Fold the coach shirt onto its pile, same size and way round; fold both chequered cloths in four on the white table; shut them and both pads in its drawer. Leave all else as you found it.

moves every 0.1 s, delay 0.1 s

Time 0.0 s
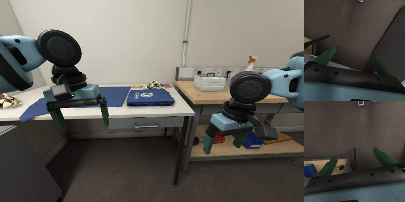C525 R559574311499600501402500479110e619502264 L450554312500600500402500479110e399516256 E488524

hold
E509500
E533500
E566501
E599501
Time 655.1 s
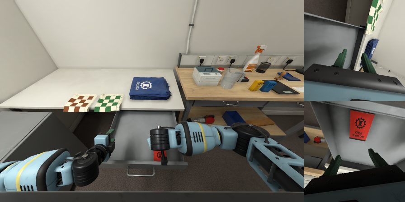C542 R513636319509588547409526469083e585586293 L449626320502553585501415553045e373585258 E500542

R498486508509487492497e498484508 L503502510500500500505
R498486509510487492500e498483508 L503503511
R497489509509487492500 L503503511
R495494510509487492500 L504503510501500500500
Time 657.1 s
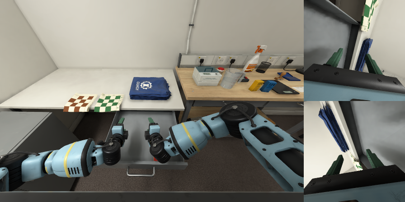C542 R496633342475539589494591459070e574570301 L457633342495539592500408539069e387595268 E500542

R496501503503496498500 L501501503
L501501501501500500500
L500500500
hold
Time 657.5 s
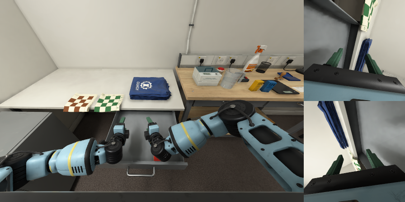C542 R494634343470535589500593463070e572569302 L458634343494537593500407537069e389596269 E500542

hold
B500501500
B500504500
B501509500
B502514499
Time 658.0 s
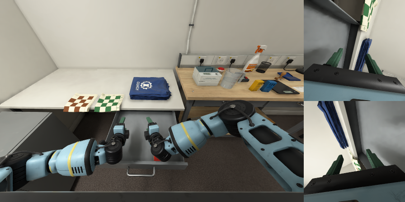C542 R494634343470535589500593463070e571569302 L458634343494537593500407537069e387596269 E500542

B502519499
B502523499
B503526499
B503529499
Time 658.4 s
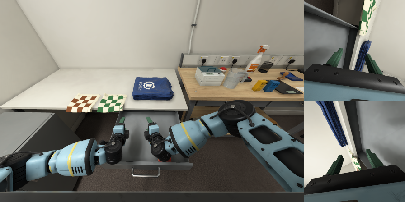C542 R494634343470535589500593463070e572569302 L458634343494537593500407537069e388596269 E500542

B503532499
B504534499
B504536499
B504538499
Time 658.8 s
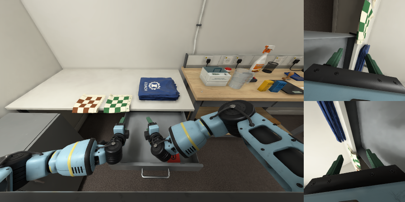C542 R494634343470535589500593463070e571569302 L458634343494537593500407537069e387596269 E500542

R500500500 B504538499
B504538499
B504537498
B503536498
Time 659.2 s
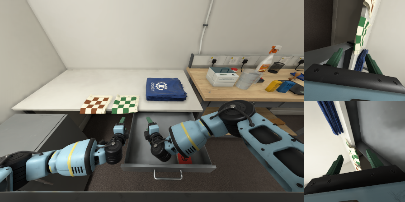C542 R494634343470535589500593463070e573569302 L458634343494537593500407537069e389596269 E500542

B503533499
B503530499
B503528499
B503525499
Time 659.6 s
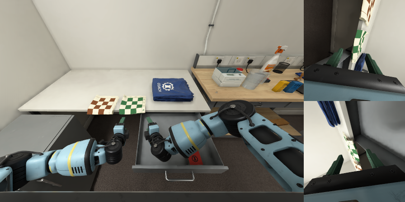C542 R495634343470535589500593463070e571569302 L458634343494537593500407537069e387596269 E500542

B502520500
B502516500
B501511500
B501507499
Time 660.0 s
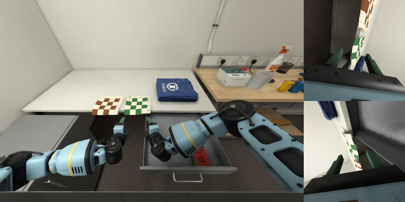C542 R495634343470535589500593463070e572569302 L458634343495537593500407537069e388596269 E500542

hold
hold
hold
R501501503 L500501503
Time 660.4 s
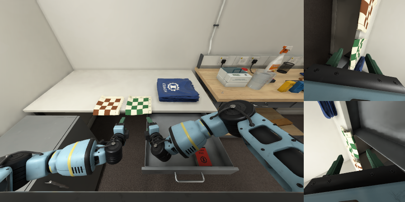C542 R495634343470535589500593463070e573569302 L458634343494537593500407537069e389596269 E500542

R500502506 L500502506
R501503510 L500504510
R502504513 L501505513
R503505516e504505498 L501506516
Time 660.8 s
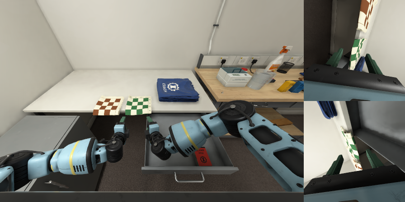C542 R495635346470535589500593463070e573569302 L458635346494537593500407537069e390596270 E500542

R502505518e506510497 L501507518
R502506519e505508497 L501507519
R503506519 L501507519
R502504520 L501506519
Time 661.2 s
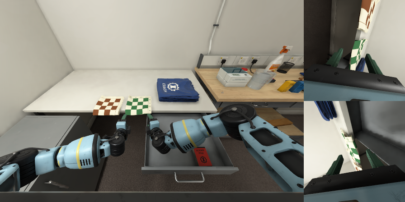C542 R496637354470536589500593463070e574572301 L459638354494537593500407537069e393596273 E500542

R502505520 L500507519
R501503520 L500504520
R501503520 L500503520
R501503518 L499503518
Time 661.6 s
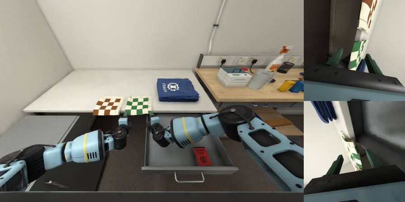C542 R497639361470535589500593463070e573573300 L459640361494537593500407537069e396597275 E500542

R500502514e495498501 L500503515
R500501511e495497502 L500502511
R500501508 L500501508e503497505
hold
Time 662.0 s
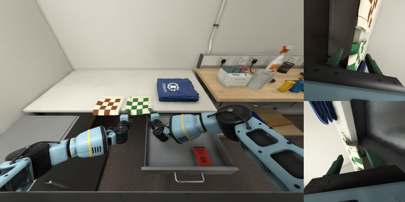C542 R497640368470536589500593463070e571573301 L459641368494537593500407537069e399596278 E500542

R500499501
hold
hold
hold
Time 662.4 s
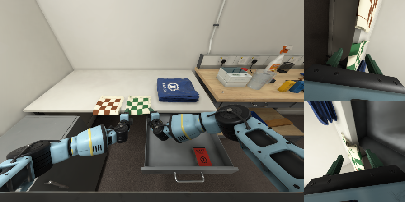C542 R497640369470535589500593463070e571573301 L459641369494537593500407537069e399596278 E500542

hold
R500500502 L500501501
R499500504 L500501503
R499500505 L500500505
R499500505 L499499506
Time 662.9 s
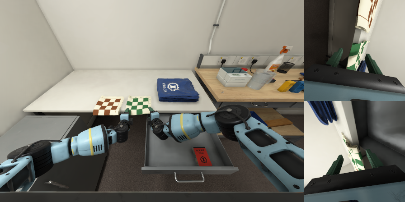C542 R497640370470535589500593463070e571573301 L459641370494537593500407537069e400596278 E500542

R499500505 L499500506
R499500505 L500501505
R499500505 L500500505
R499500505 L500500505
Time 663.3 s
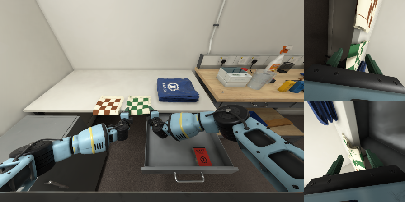C542 R497640372470535589500593463070e570573301 L458641372494537593500407537069e401596279 E500542

R499500506 L500500506
R499500506 L500500505
R499500505499499500500 L500500505
R500500505 L500500505
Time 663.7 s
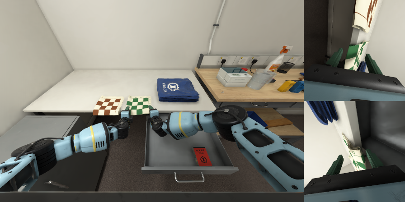C542 R496640375470536589500593463070e568573301 L458641374494537593500407537069e402595280 E500542

R500500506 L500500506
R499500506 L500500506
R499500506 L499500505
R498500505 L500500505
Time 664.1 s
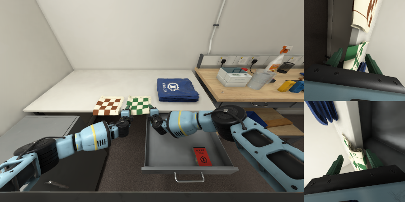C542 R496640377470536588500593462070e567573301 L458641377494537593500407537069e403595281 E500542

R498500505 L500500505
R499500505 L500500506
R500500504 L500500504
hold
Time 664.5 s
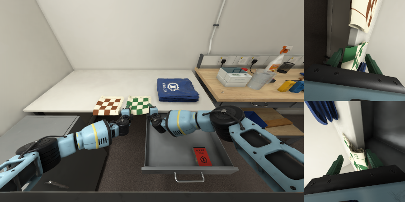C542 R495640379470536588500593462070e566574301 L458641379494537593500407537069e404595281 E500542

hold
R500500500
hold
R500500500500500499497
hold
R500499499 L499499500499500500497
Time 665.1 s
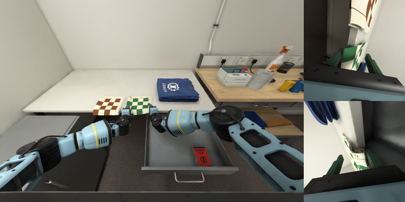C542 R495640380470536588501593462067e566574301 L458641379494537593500407537069e404595282 E500542

R500499499 L499498500
R501498499501501500495 L500497500500499500497
R501498498 L501497499
R500498497500500500496 L501497498500500500496
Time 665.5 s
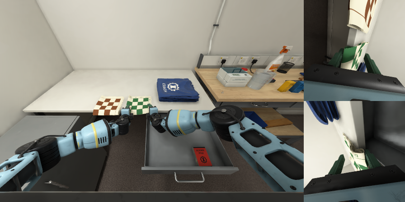C542 R495639379471536589501593463062e566573301 L458641379494538592500407538063e404595282 E500542

R500498497500500500500
R500499496500500500497 L499498499500500500497
R500500496 L500498498
R499499497500500500496e499496501 L500498498500500500496
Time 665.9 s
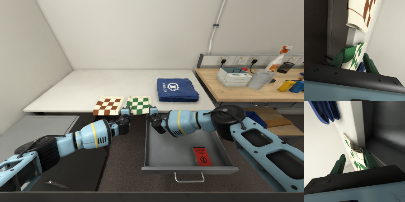C542 R496639378471536589501593463055e567573301 L458640378494538592500407538056e404594282 E500542

R499498496 L500498498
R499498497500500500496 L500498498500500500496
R500499498 L500498499
R500498498500500500497 L500498499500500500496
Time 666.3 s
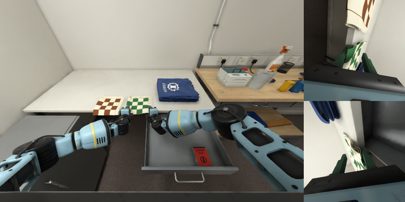C542 R495638376471536589501593463047e567572301 L458639378494538592500407538048e403594281 E500542

R500498497 L500497499
R499498497500500500497 L500498498
R499498498 L500498499
L500499499
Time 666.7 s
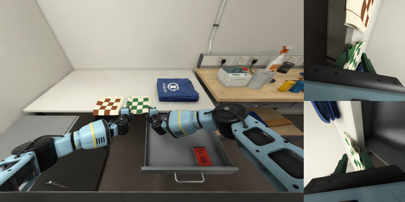C542 R495637375471536589501593463041e568571301 L458638377494538592500407538044e402594281 E500542

hold
L500500500500500500497
hold
R500500499
